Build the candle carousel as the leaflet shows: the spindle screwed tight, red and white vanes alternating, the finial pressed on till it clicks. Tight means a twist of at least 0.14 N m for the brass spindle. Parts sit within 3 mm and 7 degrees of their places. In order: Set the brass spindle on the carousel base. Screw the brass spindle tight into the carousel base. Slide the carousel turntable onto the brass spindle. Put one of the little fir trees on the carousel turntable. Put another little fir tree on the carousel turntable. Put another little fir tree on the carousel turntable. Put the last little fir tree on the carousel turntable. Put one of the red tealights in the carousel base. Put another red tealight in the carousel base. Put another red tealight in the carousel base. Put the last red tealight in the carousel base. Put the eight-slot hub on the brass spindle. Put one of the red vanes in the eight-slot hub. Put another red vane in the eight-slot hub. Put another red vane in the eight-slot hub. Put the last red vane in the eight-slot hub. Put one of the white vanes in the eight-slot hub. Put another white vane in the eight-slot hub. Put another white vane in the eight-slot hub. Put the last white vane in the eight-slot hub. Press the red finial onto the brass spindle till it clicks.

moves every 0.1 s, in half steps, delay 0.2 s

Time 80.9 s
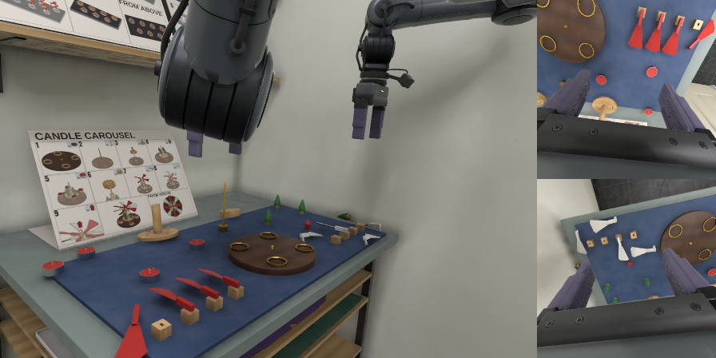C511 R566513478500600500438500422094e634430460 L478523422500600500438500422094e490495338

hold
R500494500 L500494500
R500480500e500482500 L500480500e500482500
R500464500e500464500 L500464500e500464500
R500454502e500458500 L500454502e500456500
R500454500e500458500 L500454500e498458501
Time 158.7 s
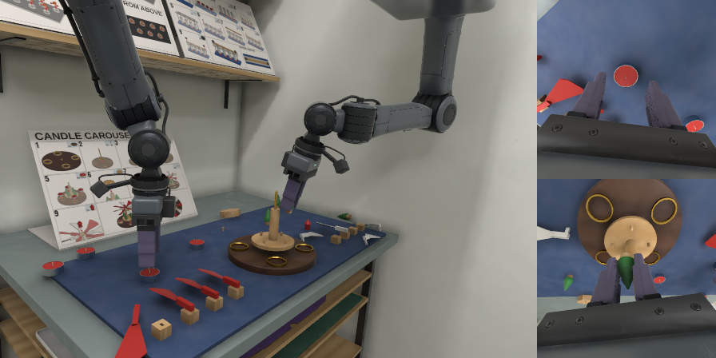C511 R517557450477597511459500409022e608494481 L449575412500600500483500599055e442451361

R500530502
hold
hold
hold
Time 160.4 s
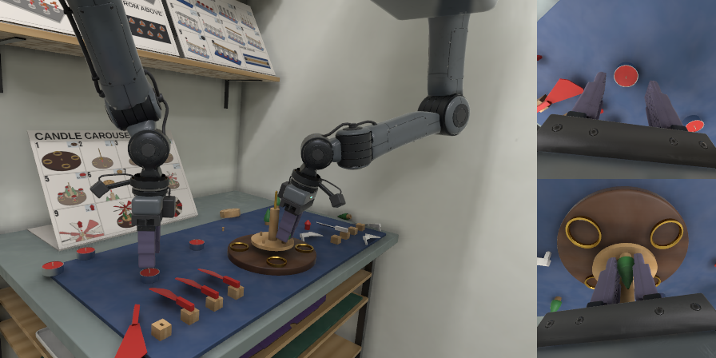C511 R516573448476596511457500410022e609495471 L449575412500600500483500599055e442451361

R500502500500500500511
hold
hold
hold
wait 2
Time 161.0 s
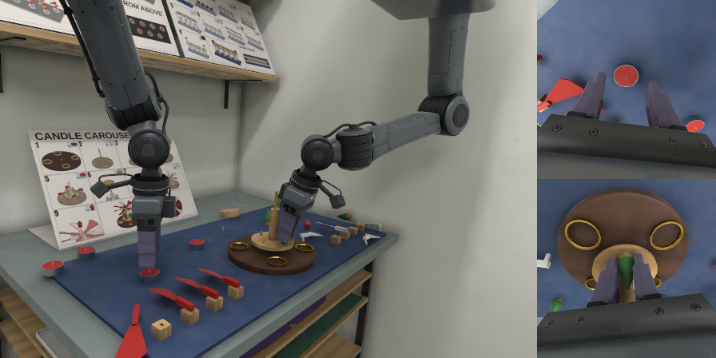C511 R516573447476596511457500410022e609495471 L449575412500600500483500599055e442451361

hold
hold
R500476500
R500450500
R500434502
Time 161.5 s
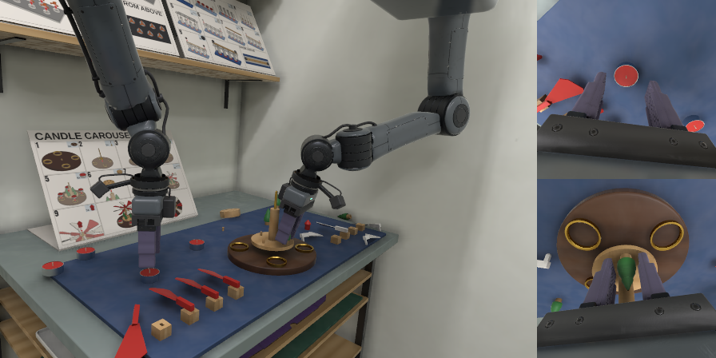C511 R516573447476596511457500410033e609495471 L449575412500600500483500599055e442451361

R497424503
R496406507
R497398520499498496509
R491428555498494491500
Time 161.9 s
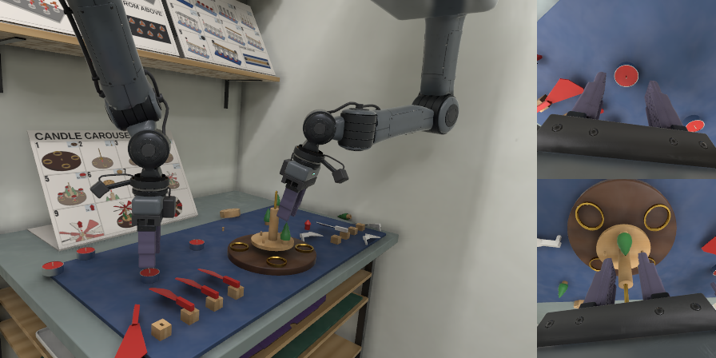C511 R516557448476596511457500410033e607494479 L449575412500600500483500599055e442451361

R483468588497490489500
R483508603497490487500
R484536607497490487500
R482550609497488487500
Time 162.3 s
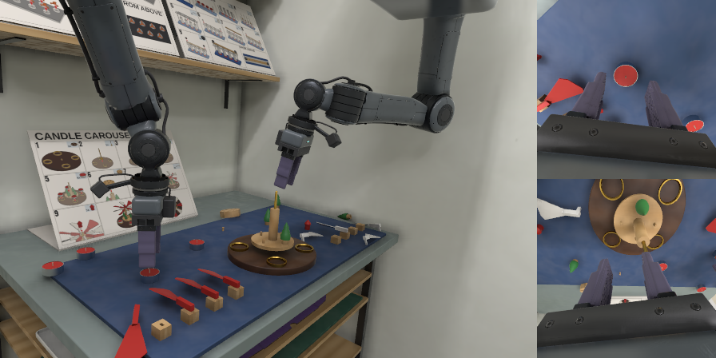C511 R513544462481598508462500407042e606493484 L449575412500600500483500599055e442451361

R484556607497488487500
R484556607499490487500
R483556605498490489500
R483556603497488489500
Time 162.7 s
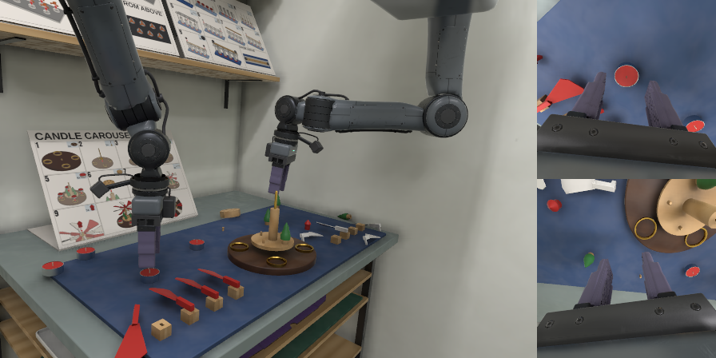C511 R510555485491600503470500405042e603496463 L449575412500600500483500599055e442451361

R486554593497490489500
R487548569499494494500
R493540539501496496500
R498524516
